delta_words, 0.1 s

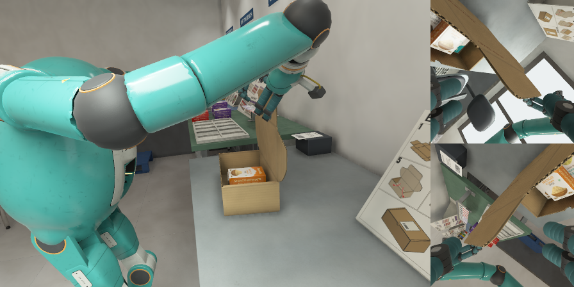R 140 83 591, 0 57 82, -70 59 -41, 77, tips 0 -48 146, 12 47 147, -12 47 147. L 136 78 878, 0 57 -82, 71 -58 -41, 77, tips 0 48 145, 12 -47 146, -12 -47 147. Base. Camera 1197, -3 29 96, 100 9 0

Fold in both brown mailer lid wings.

R down 16 away 22 tipaway 0 open 1t500500500i500500500m500500500 L down 18 near 23 tipaway 0 open 1t500500500i500500500m500500500 B500500500
